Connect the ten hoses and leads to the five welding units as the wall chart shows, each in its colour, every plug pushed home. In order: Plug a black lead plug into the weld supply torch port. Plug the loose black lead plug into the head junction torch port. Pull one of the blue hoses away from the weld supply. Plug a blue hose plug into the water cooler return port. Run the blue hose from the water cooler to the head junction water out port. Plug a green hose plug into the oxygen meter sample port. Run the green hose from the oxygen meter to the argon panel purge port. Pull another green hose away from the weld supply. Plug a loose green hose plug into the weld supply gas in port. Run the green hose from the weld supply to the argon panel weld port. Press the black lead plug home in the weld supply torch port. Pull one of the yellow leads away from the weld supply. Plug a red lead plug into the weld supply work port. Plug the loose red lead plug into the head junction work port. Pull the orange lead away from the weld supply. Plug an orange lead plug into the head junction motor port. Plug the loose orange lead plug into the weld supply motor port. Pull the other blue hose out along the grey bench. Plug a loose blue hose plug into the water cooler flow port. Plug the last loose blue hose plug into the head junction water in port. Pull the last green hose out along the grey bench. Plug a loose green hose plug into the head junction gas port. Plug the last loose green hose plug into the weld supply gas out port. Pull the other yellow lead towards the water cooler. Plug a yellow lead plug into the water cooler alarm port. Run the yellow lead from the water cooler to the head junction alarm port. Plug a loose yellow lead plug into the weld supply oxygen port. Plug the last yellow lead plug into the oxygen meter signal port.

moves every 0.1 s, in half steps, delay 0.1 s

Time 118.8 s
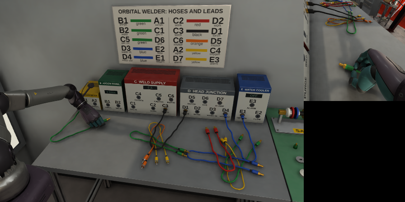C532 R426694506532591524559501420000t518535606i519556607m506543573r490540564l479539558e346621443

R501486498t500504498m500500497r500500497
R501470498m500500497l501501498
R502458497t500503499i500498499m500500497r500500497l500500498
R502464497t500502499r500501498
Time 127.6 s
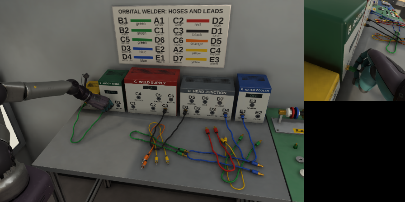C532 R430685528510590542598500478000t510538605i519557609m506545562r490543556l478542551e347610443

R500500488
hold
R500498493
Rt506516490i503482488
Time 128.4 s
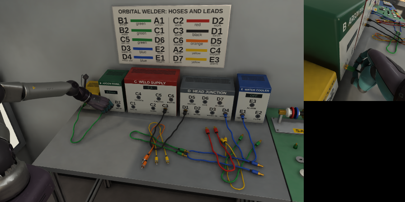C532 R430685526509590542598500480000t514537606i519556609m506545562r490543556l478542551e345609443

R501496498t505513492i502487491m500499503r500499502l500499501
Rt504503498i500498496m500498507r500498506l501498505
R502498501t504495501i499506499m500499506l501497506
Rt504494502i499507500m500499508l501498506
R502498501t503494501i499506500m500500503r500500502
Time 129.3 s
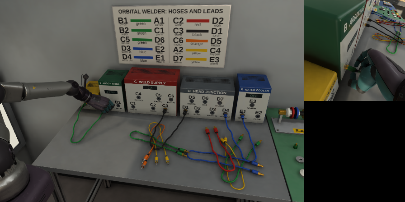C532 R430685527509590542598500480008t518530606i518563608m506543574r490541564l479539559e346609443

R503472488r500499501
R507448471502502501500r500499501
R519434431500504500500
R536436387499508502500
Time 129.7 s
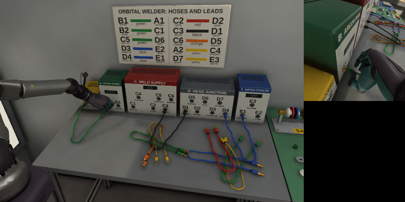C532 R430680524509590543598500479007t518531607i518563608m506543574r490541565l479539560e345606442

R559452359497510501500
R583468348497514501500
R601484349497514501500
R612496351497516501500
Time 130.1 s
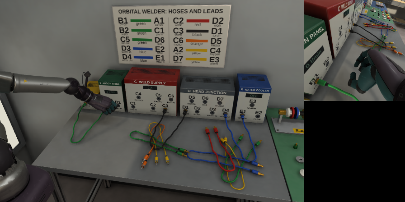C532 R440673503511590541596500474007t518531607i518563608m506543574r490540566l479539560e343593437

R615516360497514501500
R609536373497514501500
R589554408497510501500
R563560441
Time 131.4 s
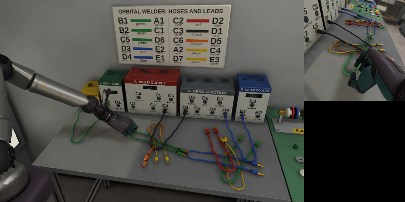C532 R464683477515591538593500464007t518531607i518563608m506543574r490540566l479539560e363584443

R511550524
R508548517
R504544508
R502530501
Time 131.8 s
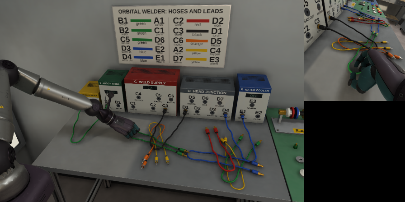C532 R466691481515591538593500464007t518531607i518563608m506543574r490540566l479539560e364592447

R500516500500500500500
hold
hold
Rt499500500i500499500
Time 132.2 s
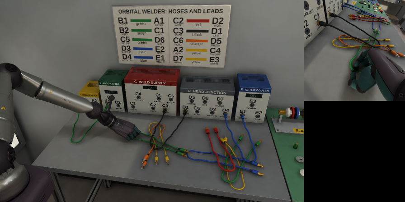C532 R466694481515591538593500464007t518531606i518563608m506543574r490540566l479539560e365595448

hold
Rt499504500i500495500
hold
Ri501496501
R502502497t500502501i501496501
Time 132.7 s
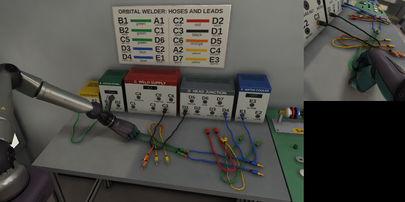C532 R466694482515591538593500464002t518534606i518559607m506543574r490540566l479539560e365595448

Rt500502501i501496501
Ri500495500
Rt499497500i500495500
Ri500495499
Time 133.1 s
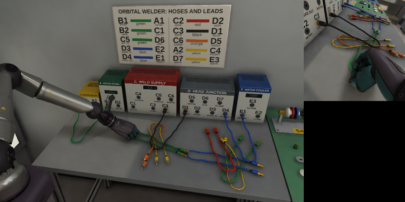C532 R466694481515591538593500464000t518536606i519554608m506543574r490540566l479539560e365595448

Ri501495499
Ri501496499
Rt500501500i500499499
Rt500505498i500496497m500500498r500500498l500501498
Rt500508497i501494496m500500497r500500497l501500497
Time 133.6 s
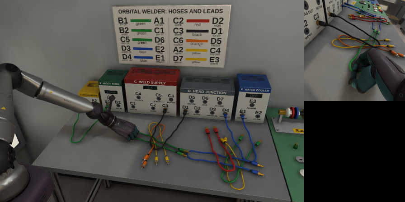C532 R466694481515591538593500464000t518534606i519551607m507543574r490540566l479539560e365595448

Rt500508497i501493496m500500497r500500497l501501497
Ri501492496m500500497r500500497l501501497
R499494497m500500497r500500497
R501484498m500500497r500500497l500500498
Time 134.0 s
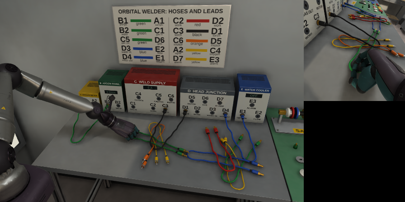C532 R466694481515591538593500464000t519535606i522551608m507543570r490541561l479540556e365595448

R501468498t499509496m500500497r500500497l500500498
R501452498t499507497i497495496m500500497l500500498
R499446497t498505498i496497497m500500497r500501498l500501498
R501446498m500501498
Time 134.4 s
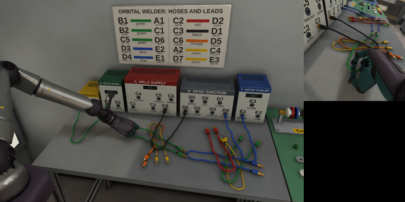C532 R466689481515591538593500464000t519535607i523550608m507543566r490541558l479540553e364592447

R501462498r500502499
R501478498i501495497
Ri501495497
Rr499500501
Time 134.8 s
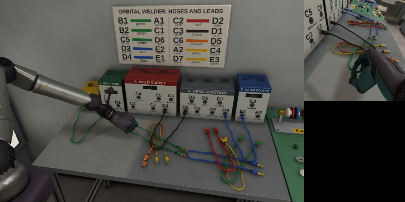C532 R466684481515591538593500464000t518535606i520551608m507544564r490542557l478541552e363588445

Rt500504498m500500501
hold
R497498498t500505497i501494496
R477498499t500506497i501493496m500500499r500500499
R453500503m500501498r500501498l500501499
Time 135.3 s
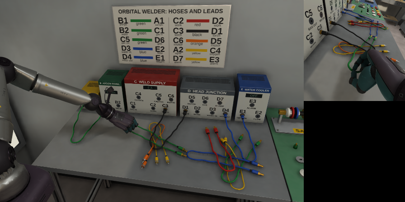C532 R466683481515591538593500464000t518535606i519551608m507544565r490542558l478541552e363587445

R425500506
R406500508
R396500509
R396500509
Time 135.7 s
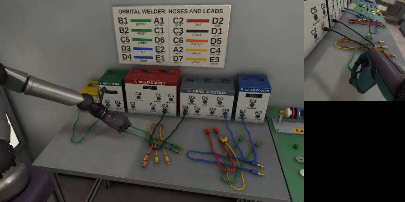C532 R456683482515591538593500464000t518535607i519551608m507545563r490543556l478542551e353589442

R405500507m500500499
R421496503
R454478501
R488452497
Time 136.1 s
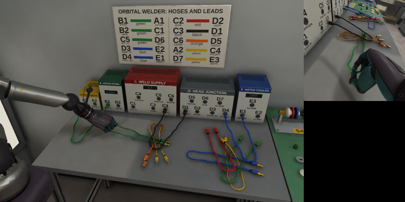C532 R440683484515591538593500464000t518535607i519551608m507545563r490543556l478542551e339593435

R517418492
R534390489
R543372485
R549366484
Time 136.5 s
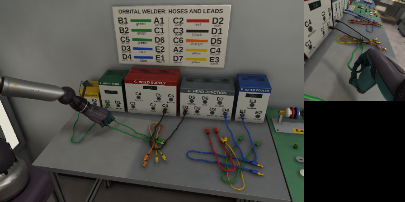C532 R440673483515591538593500464000t518535607i519551608m507545562r490543556l478542551e338586431

R553366482
R555368481
R558376481
R561384480
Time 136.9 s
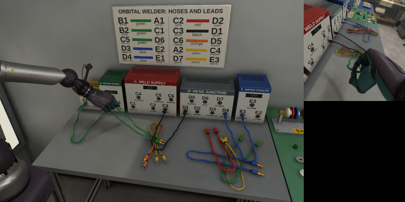C532 R448651481514591538593500464000t518535607i519551608m507545562r490543556l478542551e343573427

R561396480
R558404481e537460488
R558412481
R555414481
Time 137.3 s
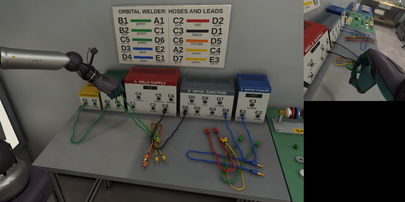C532 R457634478514591538593500464000t518535607i519551608m507545562r490543556l478542551e349564424

R551414484t501508496i502492494
R544412484t501509496i502491494
R532414488t501511495i502490493
R520416492t501512494i502489492
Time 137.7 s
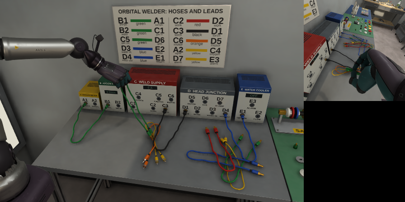C532 R465620476514591538593500464000t518535607i519551608m507545562r490543556l478542551e355558422

R511424495t501508496i502492494r500500499
R507434497t500506497i501493495
R504454498
hold
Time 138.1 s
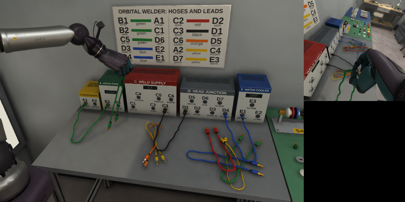C532 R468608475515591538593500464000t518536607i519551608m507545562r490543556l478542551e357555419

hold
hold
hold
hold
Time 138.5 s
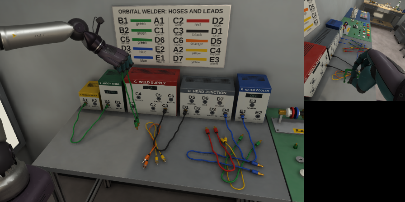C532 R468605475515591538593500464000t518536607i520551608m507545562r490543556l478542551e357554418

hold
R500500500500476500500
R499500504500450500500
R497500508500428500500
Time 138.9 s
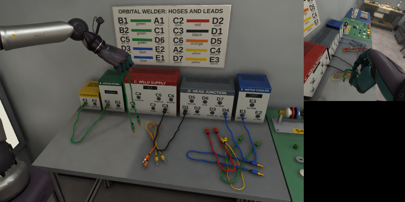C532 R468605476514591538594500467000t518536607i520551608m507545562r490543556l478542551e358553418

R497500512500416500500t500508496i501492494
R493498517502412501500t501509495i502490493
R490496522502410501500t501511494
R485492526503408499500i501488492
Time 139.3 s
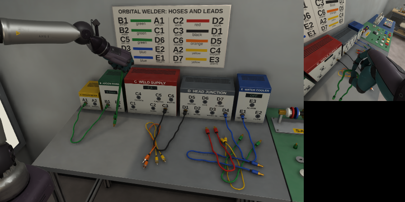C532 R467606478496592539600501508000t518536607i520551608m507545562r490543556l478542551e372539402

R482488531504408498500t501513493i503487491e596482460
R478488533504408498500e579498492
R476490537504408498500t501514492i503487490
R473494542504406501500
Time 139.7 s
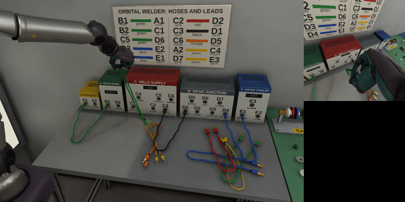C532 R463606482477592532583501555000t518536607i519550608m507545562r490543556l478542551e388534394

R473496545503406502500
R474496550503410502500
R477498554503416502500
R477500554503440502500
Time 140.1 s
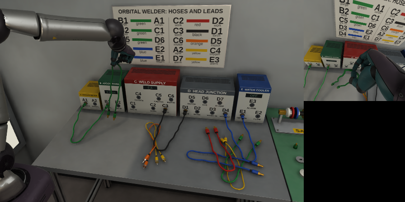C532 R458605489464592518546501589000t518536607i519550608m507545562r490543556l478542551e399538401

R479500551
R482498550502486501500
R484498547
R486500546
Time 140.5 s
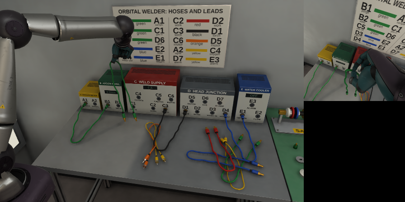C532 R455605498460591509522500598000t518536607i519550608m507545562r490543556l478542551e406544409

R490504541t501512494i503489492
R492520533t501508496i502492495
R495542523t500507496i501493495
R496564507e503516521
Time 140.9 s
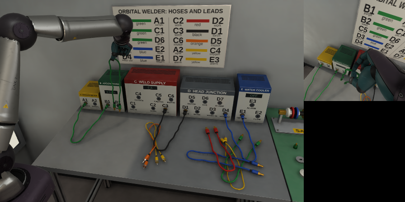C532 R453606505460591508521500598000t518536607i519550609m507545562r490543556l478542551e407546413

R497576491
R495582471i497494495
R492584454
R488580430
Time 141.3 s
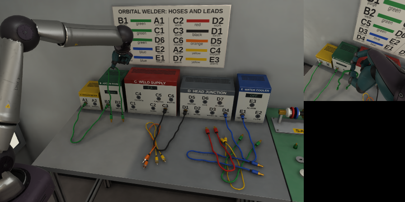C532 R452617505460591509521500598000t519535607i524549608m507545562r490543556l478542551e408548415

R484574411
R483568395
R481566387
R480568384e497478465
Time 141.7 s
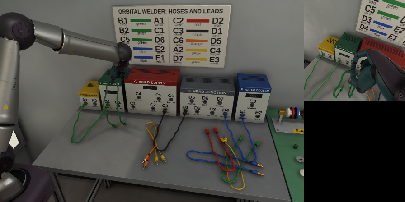C532 R450630492460591509521500598000t519535607i524550608m507545562r490543556l478542551e407545410

R480574381
R480580381
R481584380
R481586380
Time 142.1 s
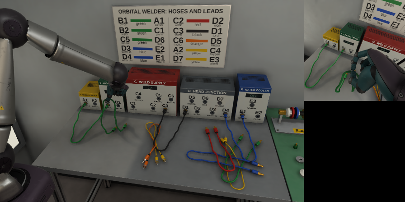C532 R448641474460591509521499598000t519535607i524550608m507545562r490543556l478542551e407541404

R481588380
R482590385
R483594391
R484598401
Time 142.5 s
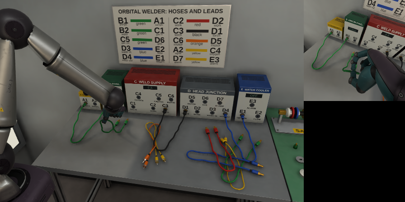C532 R445656455460591509521499598000t519535607i524550608m507545562r490543556l478542551e412542401

R485602409e565544528
R488604416
R489604421
R491602430
